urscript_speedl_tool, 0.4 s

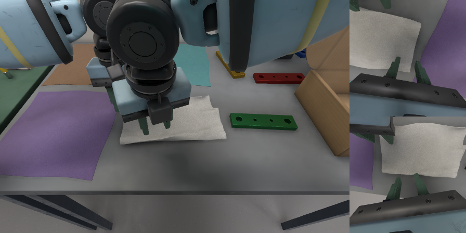R -39 282 213, -4 99 11, 93 0 36, 35. L -122 317 302, 1 99 -13, -100 0 -7, 39. Base. Head 0 50. Camera 347, 0 77 64, 100 0 0

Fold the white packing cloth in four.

speedl(in_tool([0.040, -0.122, 0.058, -0.09, 0.05, 0.62]), a=5) # right
rq_move(173) # right
speedl(in_tool([-0.003, 0.000, 0.024, 0.00, 0.00, 0.00]), a=5) # left
rq_move(164) # left
set_base([0.000, 0.000, 0.000])
set_head([0.00, 0.00])
